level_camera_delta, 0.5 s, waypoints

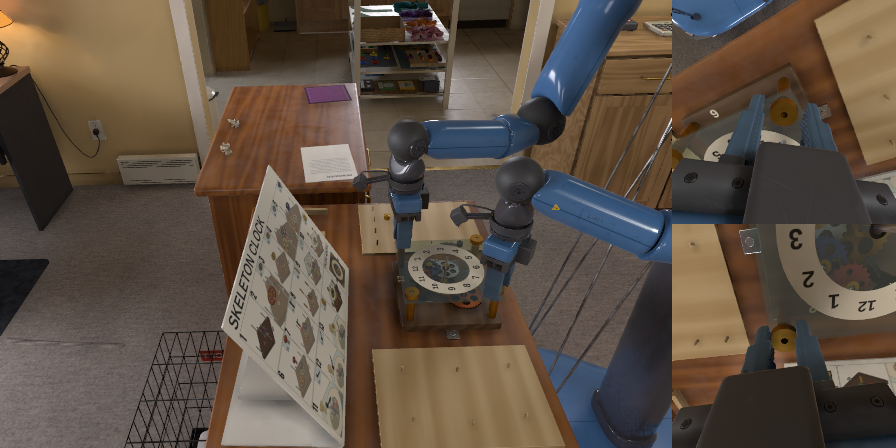R 121 656 866, 0 100 0, 8 0 -100, 24. L 280 654 713, 0 100 0, -60 0 -80, 38. Base. Camera 752, -1 58 81, 100 2 0

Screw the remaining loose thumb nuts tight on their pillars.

R499501500500500500477 L500501500500500500462 B500500500
